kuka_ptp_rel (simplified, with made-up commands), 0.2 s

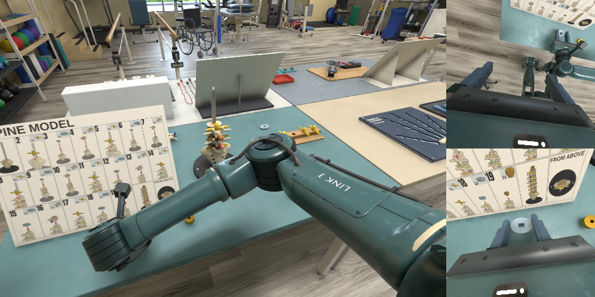R joints 76 -2 -106 92 -149 83 103, 471 99 49, 69 3 -73, 5 -100 0, 44. L joints 148 60 -117 108 -57 106 -135, 361 299 380, 0 0 -100, 0 -100 0, 110. Torso joints 324. Base. Head -18 38. Camera 111 -27 525, 75 -24 -62, -31 -95 0

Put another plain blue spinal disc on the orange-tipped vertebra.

R: PTP_REL {A1 3.52, A2 3.63, A3 3.01, A4 4.36, A5 3.01, A6 1.35, A7 -2.54}
R: GRIP(31.5)
